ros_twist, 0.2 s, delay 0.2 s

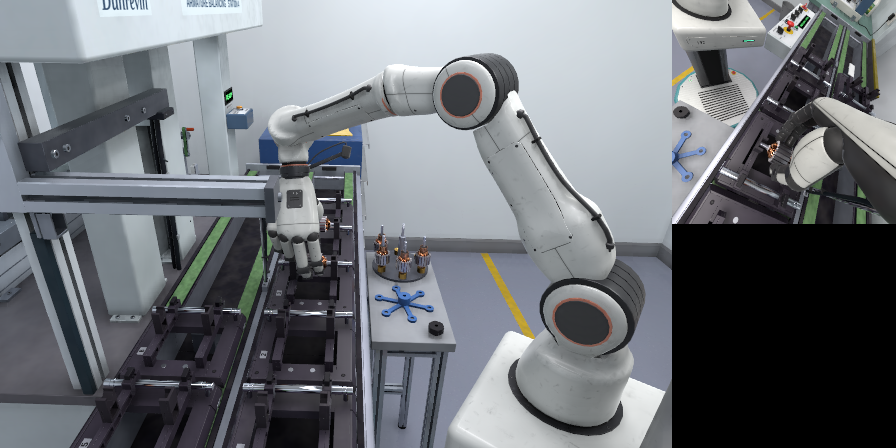R 600 -13 980, 5 -29 -96, -54 80 -27, 42, tips 21 35 176, 34 99 178, 9 99 178, -14 57 93, -30 55 84. Base. Camera 50 650 1494, 53 -72 -44, -80 -60 1

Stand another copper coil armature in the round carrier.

twist: {linear: {x: -0.004, y: -0.004, z: 0.061}, angular: {x: 0.05, y: -0.01, z: 0.02}}
gripper: {position: 0.024}
thumb: {thumb_x: 0.002, thumb_y: 0.019, thumb_z: -0.005}
index: {index_x: -0.001, index_y: -0.010, index_z: -0.004}
middle: {middle_x: -0.002, middle_y: -0.015, middle_z: -0.006}
ring: {ring_x: 0.000, ring_y: -0.001, ring_z: -0.018}
little: {little_x: 0.003, little_y: 0.004, little_z: -0.016}
cmd_vel: {linear: {x: 0.000, y: 0.000}, angular: {z: 0.00}}
